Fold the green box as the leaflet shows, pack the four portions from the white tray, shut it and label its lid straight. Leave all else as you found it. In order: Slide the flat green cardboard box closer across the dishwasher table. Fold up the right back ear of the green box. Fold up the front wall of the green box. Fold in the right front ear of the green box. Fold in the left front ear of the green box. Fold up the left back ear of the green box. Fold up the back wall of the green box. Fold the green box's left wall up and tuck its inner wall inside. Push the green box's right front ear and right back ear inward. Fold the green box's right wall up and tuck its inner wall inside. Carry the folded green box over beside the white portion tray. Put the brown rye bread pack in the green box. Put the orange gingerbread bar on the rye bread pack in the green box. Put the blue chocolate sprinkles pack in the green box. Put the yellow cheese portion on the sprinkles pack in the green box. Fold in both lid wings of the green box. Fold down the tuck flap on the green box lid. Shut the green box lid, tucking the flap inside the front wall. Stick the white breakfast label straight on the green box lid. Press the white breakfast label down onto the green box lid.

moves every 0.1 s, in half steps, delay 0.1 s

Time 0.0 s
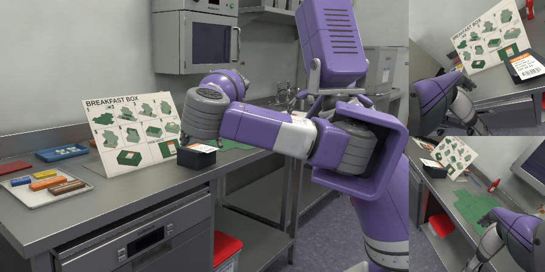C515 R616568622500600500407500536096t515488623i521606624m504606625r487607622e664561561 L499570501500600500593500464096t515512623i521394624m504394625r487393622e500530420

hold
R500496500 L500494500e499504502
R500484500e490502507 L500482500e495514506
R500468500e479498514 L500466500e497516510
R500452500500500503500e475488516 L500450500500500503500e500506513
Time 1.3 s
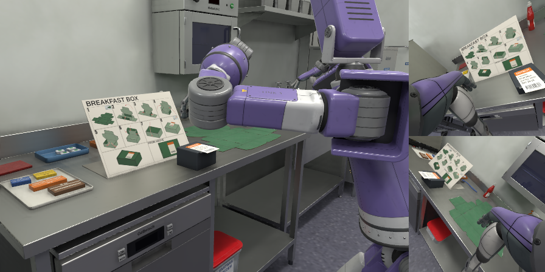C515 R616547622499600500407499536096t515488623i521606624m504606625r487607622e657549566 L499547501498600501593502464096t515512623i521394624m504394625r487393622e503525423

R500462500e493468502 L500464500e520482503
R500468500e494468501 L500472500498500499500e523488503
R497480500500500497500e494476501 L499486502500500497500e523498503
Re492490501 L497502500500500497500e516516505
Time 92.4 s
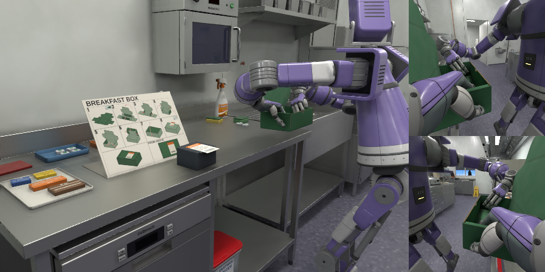C515 R626575638530582452429486431005t514533625i521552625m504552624r488552622e695563668 L589575598552581473434518428004t516466625i522446626m504448625r487449622e550518527

B502515500
R498500499 B503517500
B504518500
B504520500
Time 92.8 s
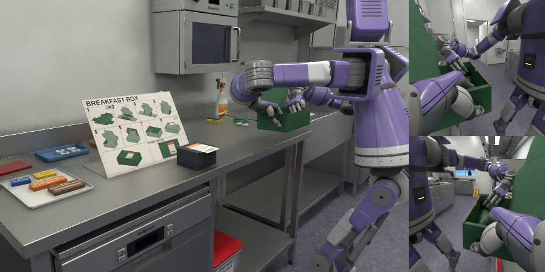C515 R621575634530582452429486431005t514533625i521552625m504552625r488552622e690563664 L584575594552581473434518428004t516466625i522446626m504448625r487449622e545518523

B504522499
B504525499
Ri499490496 B504526500
Lt503476490i498511495r501506497 B504527500
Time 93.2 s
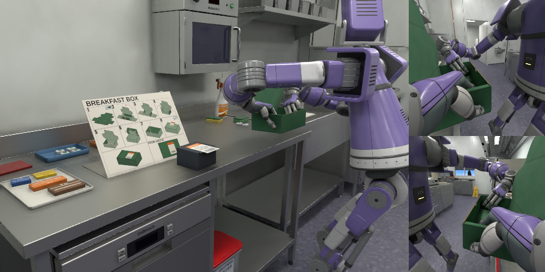C515 R613575628530582452429486431005t514533625i521552625m504552624r488552622e683563658 L576575588552581472433518428004t516466625i522446626m504448625r487449622e538518518

B505529500
B506531500
B506531500
B506533500
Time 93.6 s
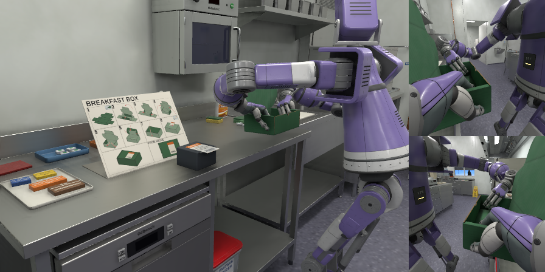C515 R604575621530582452429486431005t514533625i520552625m504552625r488552622e674563651 L567575580552581472433518428004t516466624i521446625m504448625r487450622e529518510

B506534499
B506536499
Rr501494497 B506537500
B506538500
